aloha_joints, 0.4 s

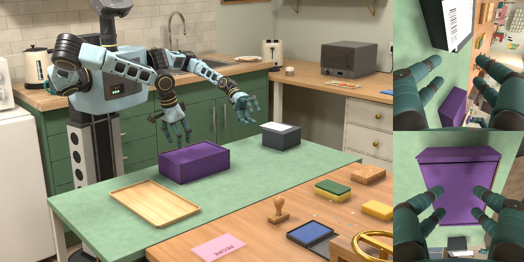R joints 125 28 -129 103 -57 54 71, 466 -68 138, 4 22 -97, -97 26 2, 40, tips 19 -28 131, 19 28 132, -19 28 131, -19 -28 131. L joints 109 113 -129 122 -77 15 -30, 472 382 111, 83 -34 -44, 43 -11 90, 46, tips 19 31 131, 19 -31 131, -19 -31 131, -19 31 131. Torso joints 646. Base. Camera 1486 -1147 653, -62 72 -31, 76 65 -4
[1.910, 1.965, -2.251, 2.122, -1.343, 0.259, -0.532, 0.41, 0.019, 0.031, 0.131, 0.019, -0.031, 0.131, -0.019, -0.031, 0.131, -0.019, 0.031, 0.131, 2.187, 0.491, -2.248, 1.804, -0.987, 0.940, 1.231, 0.36, 0.019, -0.028, 0.131, 0.019, 0.028, 0.132, -0.019, 0.028, 0.131, -0.019, -0.028, 0.131, 0.646, 0.000, 0.000, 0.000]

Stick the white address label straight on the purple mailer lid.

[2.233, 2.102, -2.568, 1.939, -0.903, 0.274, -1.195, 0.41, 0.019, 0.032, 0.132, 0.019, -0.031, 0.131, -0.019, -0.031, 0.131, -0.019, 0.031, 0.131, 2.190, 0.489, -2.246, 1.810, -0.982, 0.956, 1.235, 0.36, 0.019, -0.028, 0.131, 0.019, 0.028, 0.131, -0.019, 0.028, 0.131, -0.019, -0.028, 0.131, 0.646, 0.000, 0.000, 0.000]
